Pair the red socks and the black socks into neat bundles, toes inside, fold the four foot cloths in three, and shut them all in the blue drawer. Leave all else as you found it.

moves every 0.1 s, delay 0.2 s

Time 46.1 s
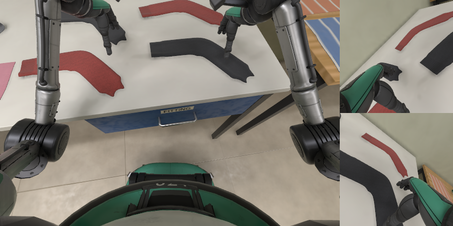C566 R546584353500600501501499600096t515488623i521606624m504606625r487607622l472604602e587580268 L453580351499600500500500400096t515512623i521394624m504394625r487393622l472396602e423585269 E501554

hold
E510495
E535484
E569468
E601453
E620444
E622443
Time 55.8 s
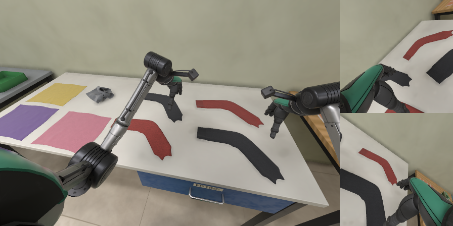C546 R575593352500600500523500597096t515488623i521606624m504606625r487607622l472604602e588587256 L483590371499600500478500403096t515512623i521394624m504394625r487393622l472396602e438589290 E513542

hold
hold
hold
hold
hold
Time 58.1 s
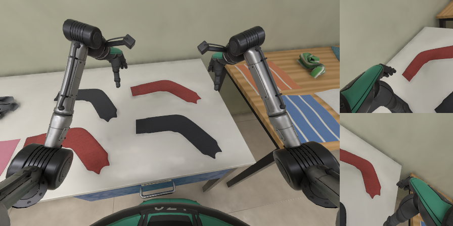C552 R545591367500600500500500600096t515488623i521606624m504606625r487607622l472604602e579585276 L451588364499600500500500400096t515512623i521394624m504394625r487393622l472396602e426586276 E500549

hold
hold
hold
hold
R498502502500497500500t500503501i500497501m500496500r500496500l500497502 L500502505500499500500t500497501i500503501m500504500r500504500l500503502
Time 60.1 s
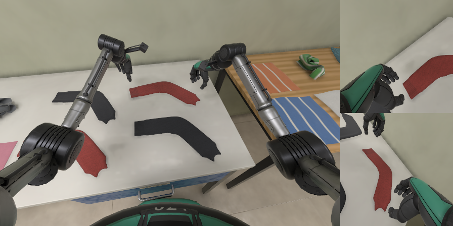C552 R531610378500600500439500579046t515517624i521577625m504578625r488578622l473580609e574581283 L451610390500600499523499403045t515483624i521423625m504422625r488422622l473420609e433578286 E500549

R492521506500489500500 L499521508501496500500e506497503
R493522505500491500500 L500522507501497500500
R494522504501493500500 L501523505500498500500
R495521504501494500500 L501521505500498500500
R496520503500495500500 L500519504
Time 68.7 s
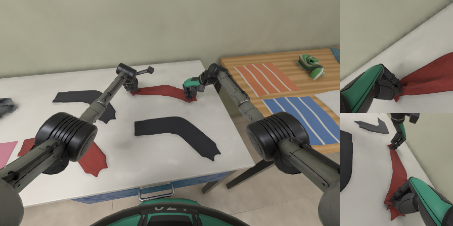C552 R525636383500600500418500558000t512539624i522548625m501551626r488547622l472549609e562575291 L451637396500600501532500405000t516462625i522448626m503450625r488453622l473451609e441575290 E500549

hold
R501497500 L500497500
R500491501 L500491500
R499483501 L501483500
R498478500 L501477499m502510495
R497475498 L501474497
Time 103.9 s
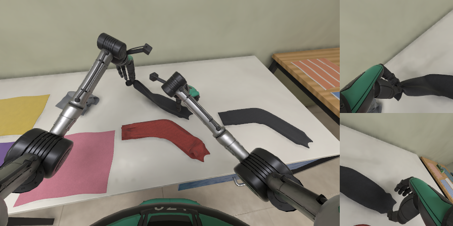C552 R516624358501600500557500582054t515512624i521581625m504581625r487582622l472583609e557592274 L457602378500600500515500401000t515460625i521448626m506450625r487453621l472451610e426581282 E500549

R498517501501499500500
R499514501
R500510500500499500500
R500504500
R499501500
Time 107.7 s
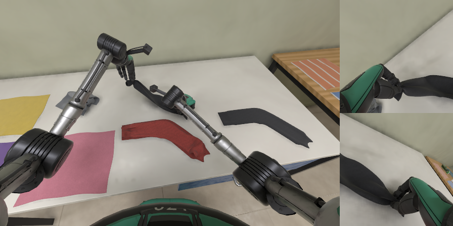C552 R514636359500600500555500584002t516536626i521553626m504553626r487549622l472550609e556593272 L457602378500600500515500401000t515460625i521448626m506450625r487453621l472451610e426581282 E500549

Rt500512497i499493498m501498499
Rt502528489i498486494m501495496l500499500
Rt505541480i497479490m501491494
Rt506544476i497475488m501489494
hold
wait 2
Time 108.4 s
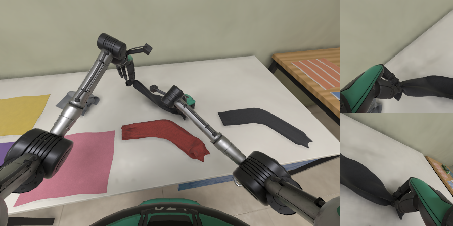C552 R514636359500600500555500584000t515538625i522551626m505551625r487547622l472549609e556593272 L457602378500600500515500401000t515460625i521448626m506450625r487453621l472451610e426581282 E500549

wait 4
R501495500
R502487499
R504480499
R505476499
R507472499500501500500
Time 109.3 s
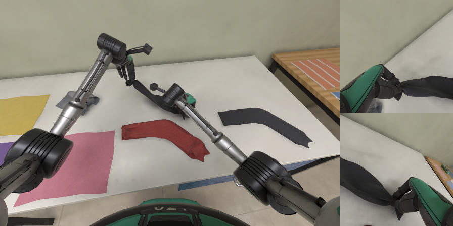C552 R515631359500600500555500584000t515539625i522551626m505551626r487547622l472549609e557593272 L457602378500600500515500401000t515460625i521448626m506450625r487453621l472451610e426581282 E500549

R508470498500503500500
R509470497500505500500e505495507
R510470496500507500500
R512470495500508500500
R514471495499508500500
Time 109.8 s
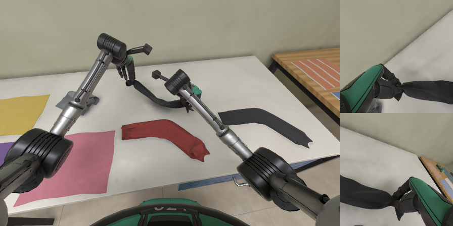C552 R519616357500600500560500580000t514539625i522551626m505551626r487547622l472549609e559591275 L457602378500600500515500401000t515460625i521448626m506450625r487453621l472451610e426581282 E500549

R514475494499508499500
R513478495500507499500
R512481496500506500500
R510485496500505500500
R506492497
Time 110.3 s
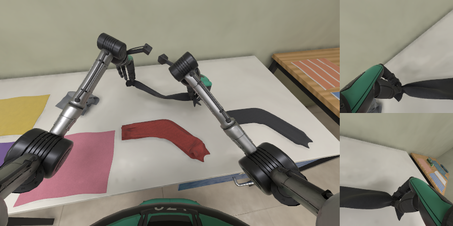C552 R526603355500600500571500571000t514539625i522551626m506551626r487547622l472549609e560589277 L457602378500600500515500401000t515460625i521448626m506450625r487453621l472451610e426581282 E500549

R502497499
hold
R499500500499500500500
hold
hold
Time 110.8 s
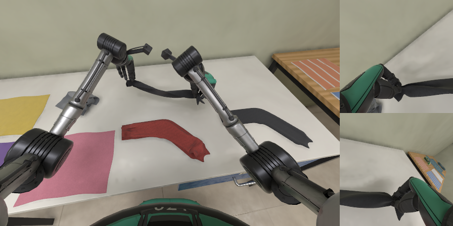C552 R528601354500600499572500569000t514539625i522551626m506551626r487547622l472549609e560589277 L457602378500600500515500401000t515460625i521448626m506450625r487453621l472451610e426581282 E500549

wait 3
B500498500
B500492500
B501483500
B502475500
B502467500
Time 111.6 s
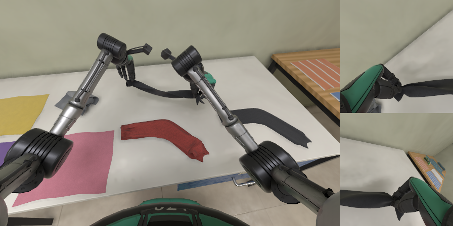C552 R528601354501600499572500569000t514539625i522551626m506551626r487547622l472549609e561589278 L458602378500600500515500401000t515460625i521448626m506450625r487453621l472451610e427581282 E500549

B502459500
B503452500
B504447500
R502500500 B504442499
B503438499
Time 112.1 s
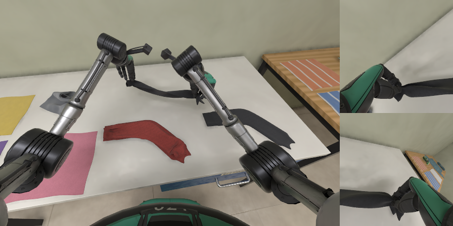C552 R528601354500600499572500569000t514539625i522551626m506551626r487547622l472549609e560589278 L457602378500600500515500401000t515460625i521448626m506450625r487453621l472451610e426581282 E500549

B504435500
B504433500
B504432500
B504433500
B504434500
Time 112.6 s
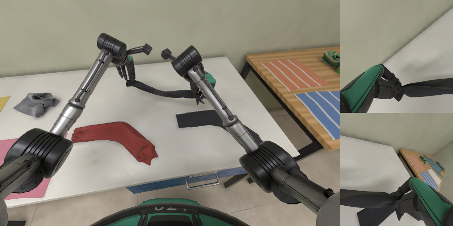C552 R528601354500600499572500569000t514539625i522551626m506551626r487547622l472549609e556589277 L457602378500600500515500401000t515460625i521448626m506450625r487453621l472451610e422581281 E500549

B504437499
B503441500
B503447500
B503452500
B503459499
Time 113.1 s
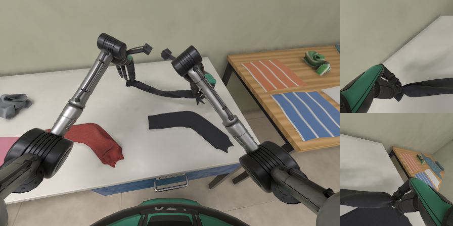C552 R528601354500600499572501569000t514539625i522551626m506551626r487547622l472549609e557589277 L457602378500600500515500401000t515460625i521448626m506450625r487453621l472451610e422581281 E500549

B502466500
B501475500
B501483500
B501491500
hold
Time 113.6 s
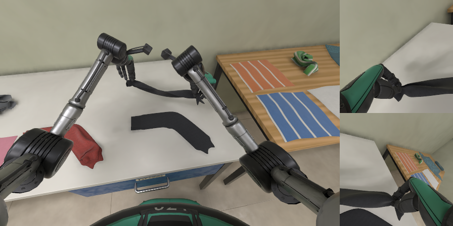C552 R527601354500600499572501569000t514539625i522551626m506551626r487547622l472549609e559589277 L457602378500600500515500401000t515460625i521448626m506450625r487453621l472451610e425581282 E500549

hold
hold
hold
hold
hold
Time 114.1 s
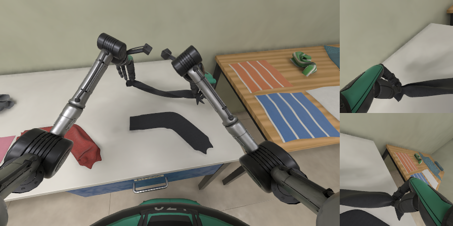C552 R528601354500600499572500569000t514539625i522551626m506551626r487547622l472549609e560589278 L457602378500600500515500401000t515460625i521448626m506450625r487453621l472451610e426581282 E500549

hold
hold
hold
R502501497498499497500e488505494 L503501497
R506503494495499494500e476509489 L506503493
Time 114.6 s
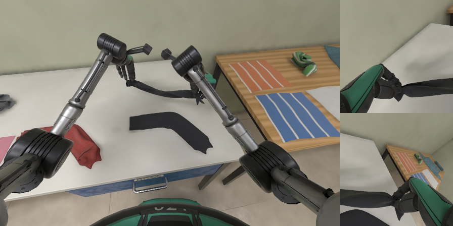C552 R528601354501600499572500569000t514539625i522551626m506551626r487547622l472549609e560589277 L457602378500600500515500401000t515460625i521448626m506450625r487453621l472451610e426581282 E500549

R508505491492499492500e470510486 L509505490500499500500
R510507489490498490500e471508487 L510506488
R511508488489497488500e473506487 L512507487500499500500
R512508487488497487500e477504489 L513507487
R512508488489498488500e482502490 L513507487500499500500
